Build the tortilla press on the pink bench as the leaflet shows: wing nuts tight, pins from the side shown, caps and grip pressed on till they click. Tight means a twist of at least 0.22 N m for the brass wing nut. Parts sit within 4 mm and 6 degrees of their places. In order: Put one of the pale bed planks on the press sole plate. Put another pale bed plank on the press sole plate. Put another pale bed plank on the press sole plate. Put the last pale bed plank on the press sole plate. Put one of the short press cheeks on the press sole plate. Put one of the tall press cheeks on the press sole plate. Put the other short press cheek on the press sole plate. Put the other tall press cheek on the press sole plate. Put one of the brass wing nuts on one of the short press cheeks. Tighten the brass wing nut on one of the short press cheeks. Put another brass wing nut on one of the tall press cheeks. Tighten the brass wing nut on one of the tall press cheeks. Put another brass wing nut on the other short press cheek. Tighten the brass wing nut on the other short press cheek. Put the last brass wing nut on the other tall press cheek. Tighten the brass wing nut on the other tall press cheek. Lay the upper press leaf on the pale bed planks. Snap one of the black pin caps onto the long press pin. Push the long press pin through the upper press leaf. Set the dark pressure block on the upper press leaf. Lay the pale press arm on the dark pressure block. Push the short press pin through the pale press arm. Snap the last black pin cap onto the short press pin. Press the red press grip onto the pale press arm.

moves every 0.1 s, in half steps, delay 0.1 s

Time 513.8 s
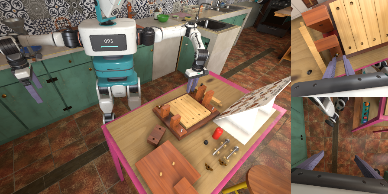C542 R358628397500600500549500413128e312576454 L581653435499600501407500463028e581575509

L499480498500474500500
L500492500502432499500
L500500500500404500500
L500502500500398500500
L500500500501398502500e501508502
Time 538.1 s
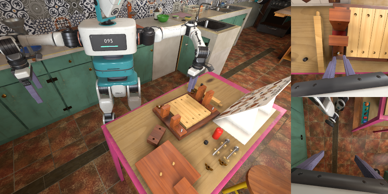C542 R358628397500600500549500413128e312576454 L581649435500600500434500424028e581574509

L500500500500398500500
L500500500500398500500
L498500501501396502500
L500500500501396502500e501506497
L500500500502398499500
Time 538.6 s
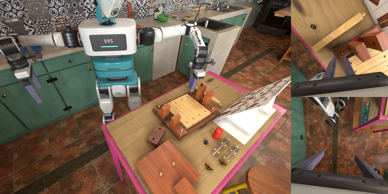C542 R358628397500600500549500413128e312576454 L581649435499600500527500404028e581573510

L500500500502398499500
L500500500500398500500
L500502500500396500500
L500500500500396500500
L500500500500398500500e500504500
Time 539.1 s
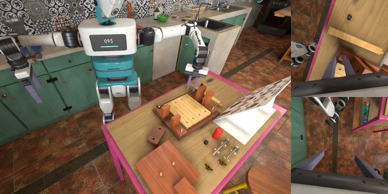C542 R358628397500600500549500413128e312576454 L581649435500600500598500478028e581573509

L500500500501398502500
L500500500501404502500
L500504500500440500500
L500510500
L500516500
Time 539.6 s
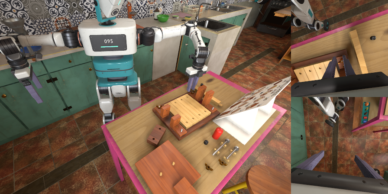C542 R358628397500600500549500413128e312576454 L581650435500600500591500542028e581573509

L500518500
L500516500
L500514500
L500516500
hold
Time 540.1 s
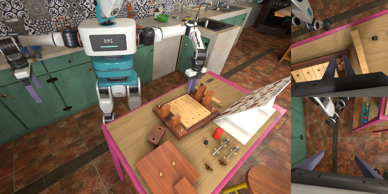C542 R358628397500600500549500413128e312576454 L581654435500600500591500542028e581573509

hold
L498500501500500500472
hold
hold
hold
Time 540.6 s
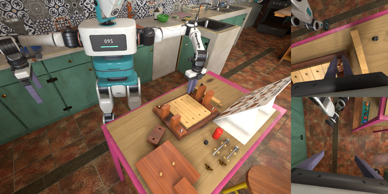C542 R358628397500600500549500413128e312576454 L581655435500600500591500542009e581573509

L498500496
hold
hold
hold
L500500500500514500500
L500500500500528500500
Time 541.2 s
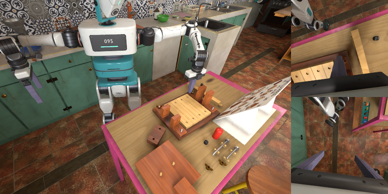C542 R358628397500600500549500413128e312576454 L581655435500600500591500541000e581573509

L501500497500542500500
L500500496498552501500
L498500495498556501500e501508502
L497500493498556501500
L499500492498556501500
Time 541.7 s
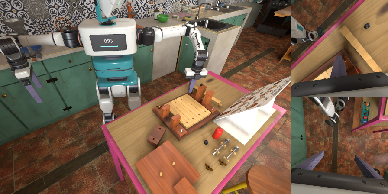C542 R358628397500600500549500413128e312576454 L581655436499600501600501499000e581574509

L501500493497556499500
L500500496497556499500
L500500500500556500500
L501498502500554500500
L500500500500554500500
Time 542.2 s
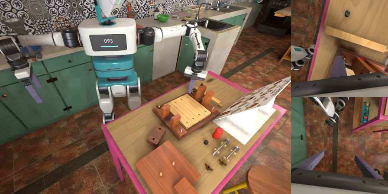C542 R358628397500600500549500413128e312576454 L581655435500600500586500448000e582574508

L500500500500554500500
L500500500500554500500
L500500500500554500500
L500500500500554500500e500504504
L500500500498554501500
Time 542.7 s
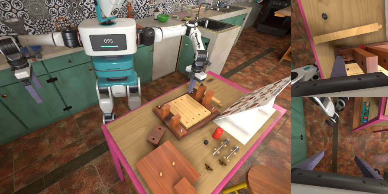C542 R358628397500600500549500413128e312576454 L581655435500600501549501413000e582573508

L499500498498556501500
L498500496500556500500
L498500495500554500500
L497500493498554501500
L497500493496556502500
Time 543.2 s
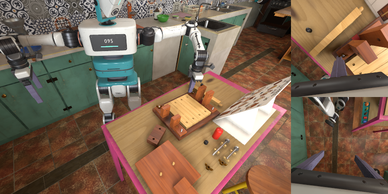C542 R358628397500600500549500413128e312576454 L582655436500600501499501400000e582573509

L496500491496556502500
L498500490498556501500e502510499
L500500496500556500500e501508502
L502500499498554501500
L503500501498554501500
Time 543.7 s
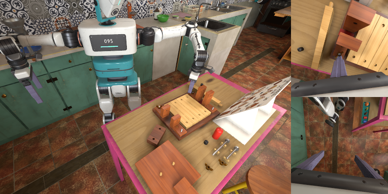C542 R358628397500600500549500413128e312576454 L581655435499600500448500415000e582574508

L502500499499554498500
L503500497499554498500
L501500497500550500500
L502500499500532500500
hold
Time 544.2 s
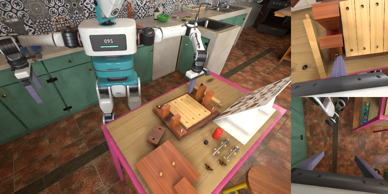C542 R358628397500600500549500413128e312576454 L581655435500600501414500449000e582574508

hold
L500500500500498500528
hold
hold
hold
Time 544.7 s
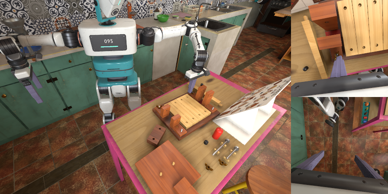C542 R358628397500600500549500413128e312576454 L581655435500600501413500450000e582573508

hold
hold
L504500500
L503490501
L502482499
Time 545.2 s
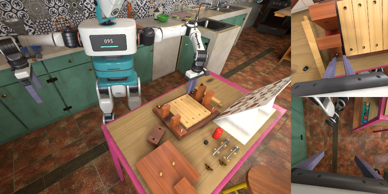C542 R358628397500600500549500413128e312576454 L581654435499600501413500450028e582573508

L500476500
L500476500500494500500
L500486500500458500500
L499496498500418500500e500502504
L498500501500400500500
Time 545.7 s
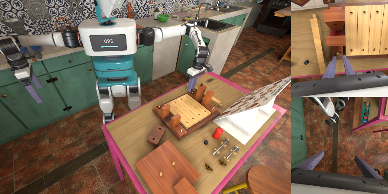C542 R358628397500600500549500413128e312576454 L581649435500600500427500432028e581573509

L500500500500398500500
L500500500500398500500e500502500
L500500500500396500500
L500500500500396500500
L500500500503398501500
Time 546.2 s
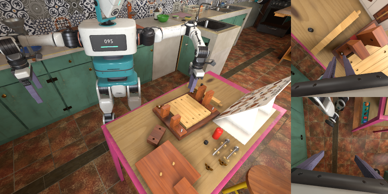C542 R358628397500600500549500413128e312577454 L581649435500600500516500401028e581573510

L500500500503398501500e502502499
L500502500500398500500
L500502500500398500500
L500500500500396500500
L499498498500396500500e500504500
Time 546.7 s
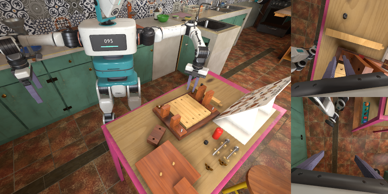C542 R358628397500600500549500413128e312576454 L581650435499600500591500458028e581573509

L500500500502398499500
L500500500501398502500
L500500500501404502500
L500504500500440500500
L500510500
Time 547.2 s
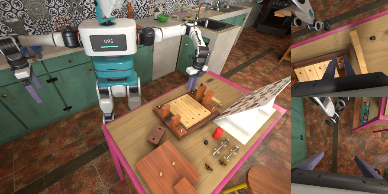C542 R358628397500600500549500413128e312577454 L581650435499600500587501549028e581573509

L500516500500498500500
L500518500
L500518500
L498514501
L500508500
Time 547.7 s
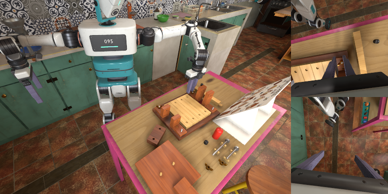C542 R358628397500600500549500413128e312577454 L581654435499600500587501550028e581573509

L500504500
hold
hold
L500500500500500500472
hold
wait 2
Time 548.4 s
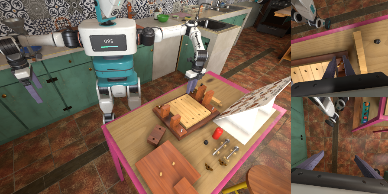C542 R358628397500600500549500413128e312577454 L581655435499600500587501550027e581573508

hold
hold
hold
hold
L500500500500514500500
L500500500500528500500e501508502
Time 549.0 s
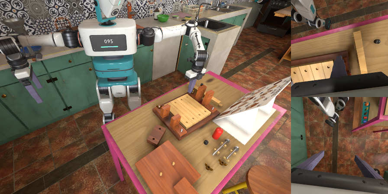C542 R358628397500600500549500413128e312577454 L581655435499600500587501550000e581573508

L499500498500542500500
L501500497500550500500
L500500496498554501500
L498500495498556501500
L499500492497556499500
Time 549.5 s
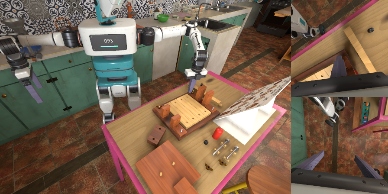C542 R358628397500600500549500413128e312576454 L581655436499600501599501513000e581573509

L499500492497556499500
L499500492498556501500
L500500496498556501500
L500500500498554501500
L501500502500554500500
